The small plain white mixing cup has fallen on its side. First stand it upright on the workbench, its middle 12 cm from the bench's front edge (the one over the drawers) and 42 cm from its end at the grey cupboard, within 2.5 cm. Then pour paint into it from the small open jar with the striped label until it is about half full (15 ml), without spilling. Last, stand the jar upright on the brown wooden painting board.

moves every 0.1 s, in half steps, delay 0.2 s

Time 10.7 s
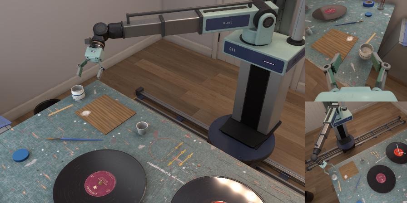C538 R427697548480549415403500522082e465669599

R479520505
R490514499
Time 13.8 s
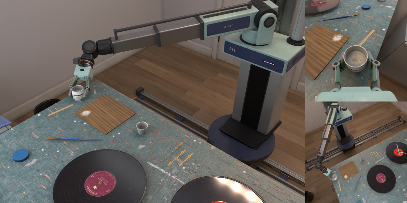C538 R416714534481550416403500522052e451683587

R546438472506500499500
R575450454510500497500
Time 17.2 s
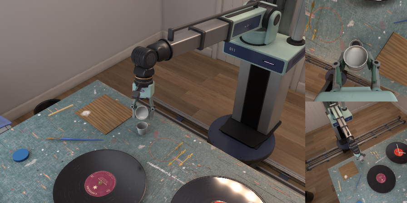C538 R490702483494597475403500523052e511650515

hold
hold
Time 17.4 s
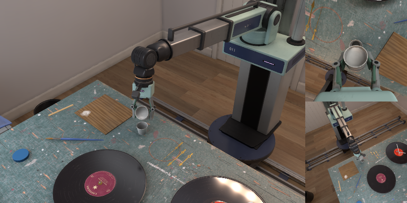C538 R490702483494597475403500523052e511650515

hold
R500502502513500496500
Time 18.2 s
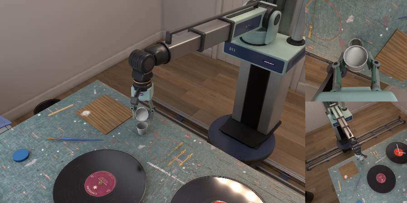C538 R490703484498600491403500523052e509649506

R502504500529500494500
R500502502521500495500
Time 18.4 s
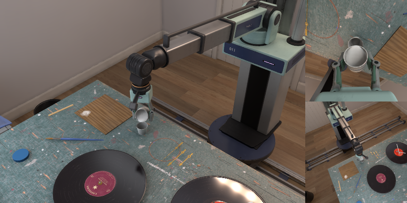C538 R490704484501600502403501523052e507649500

R500502502515500496500
hold
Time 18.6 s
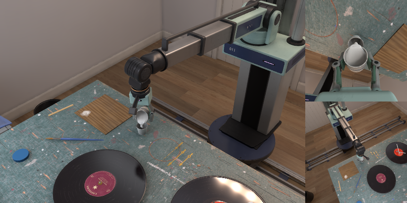C538 R490704484503599511403500523052e505650496

hold
hold
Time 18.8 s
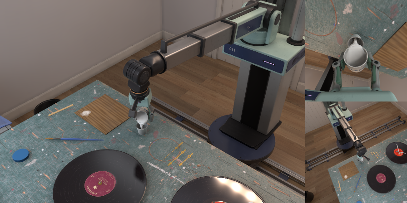C538 R490704484504599516403500523052e505650493

hold
hold
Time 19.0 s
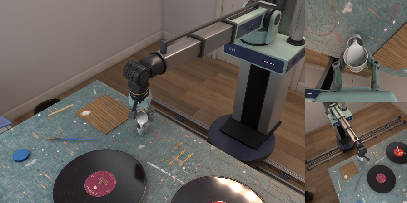C538 R490704484504598517403500523052e504651492

R500500498498500502500
R500498498488500502500
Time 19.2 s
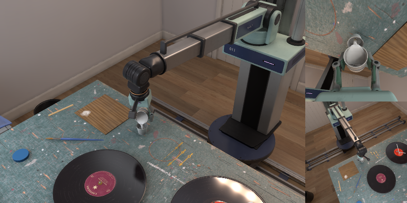C538 R490704484504598517403500523052e504651492

R500496498475500506500
R498492498467500507500
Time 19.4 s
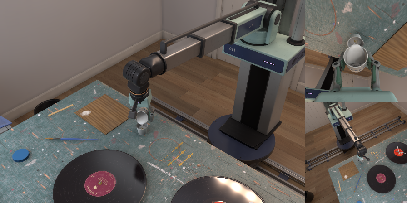C538 R490704484504598517403500523052e504651492

R498490498464500509500
R498492498471500506500
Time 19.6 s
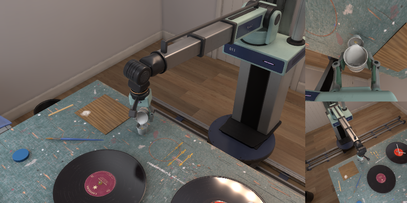C538 R490704484503599512403500523052e505650495

R498494498479500505500
hold
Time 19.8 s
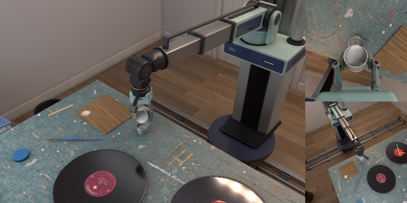C538 R490704483501600502403500523052e507649500

R500498498494500501500
R500498500496500501500
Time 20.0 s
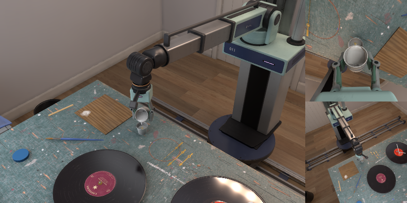C538 R490703483499600495403500523052e507649504

hold
hold
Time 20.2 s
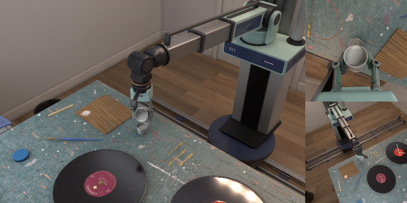C538 R490703483499600493403500523052e508649505

hold
hold
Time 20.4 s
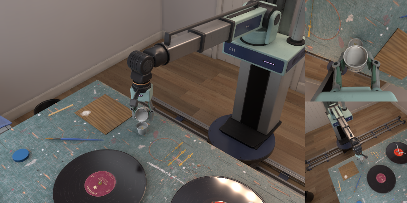C538 R490703483499600492403500523052e508649505

hold
hold
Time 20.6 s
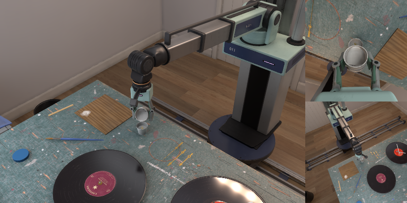C538 R490703483498600492403500523052e508649505

hold
hold
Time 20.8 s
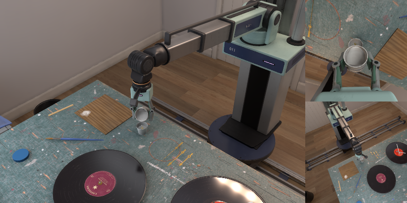C538 R490703483498600492403500523052e508649505

R500498498494500501500
R500496498488500502500
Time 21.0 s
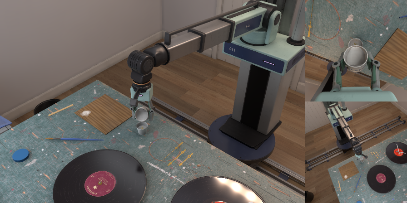C538 R490703483498600492403500523052e508649505

R500492498475500504500
R498490498465500507500
